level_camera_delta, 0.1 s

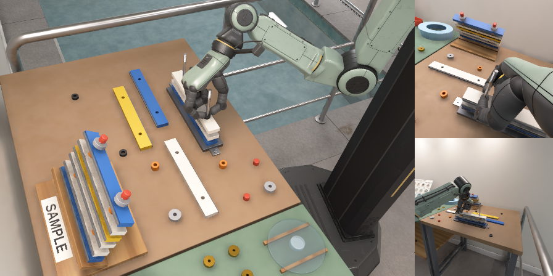R 65 735 716, 16 93 -34, -90 0 -43, 6, tips 23 38 128, 25 72 131, 8 53 78, -14 51 69. Base. Camera 812, 7 75 66, 100 -9 0

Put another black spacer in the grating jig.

R483479517500506500508t500493502i499508500m500499505r500499504 B500500500
